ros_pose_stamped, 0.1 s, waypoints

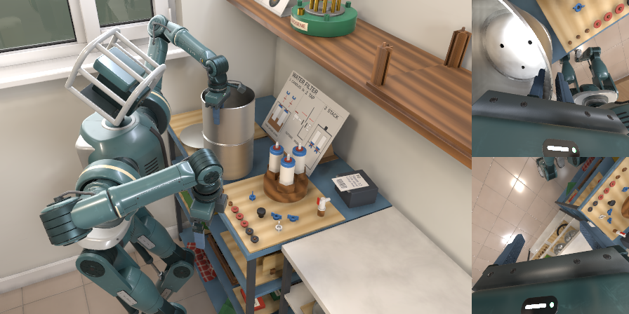R 336 -338 336, -3 17 -98, 19 97 16, 110. L 306 249 282, 0 2 -100, -34 -94 -2, 22. Base. Camera 452 -1111 1108, -5 81 -59, 100 6 0
right_pose: {position: {x: 0.3358, y: -0.3383, z: 0.3356}, orientation: {x: -0.095, y: -0.992, z: -0.083, w: 0.024}}
right_gripper: {position: 0.1100}
left_pose: {position: {x: 0.3064, y: 0.2490, z: 0.2824}, orientation: {x: -0.985, y: 0.175, z: 0.001, w: 0.008}}
left_gripper: {position: 0.0220}
base: {forward: 0.0000, left: 0.0000, turn_left: 0.000}

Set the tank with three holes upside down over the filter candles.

right_pose: {position: {x: 0.3230, y: -0.3432, z: 0.3146}, orientation: {x: -0.228, y: -0.949, z: -0.207, w: 0.071}}
left_pose: {position: {x: 0.3061, y: 0.2486, z: 0.2823}, orientation: {x: -0.983, y: 0.180, z: 0.000, w: 0.016}}
base: {forward: 0.0002, left: -0.0003, turn_left: 0.000}
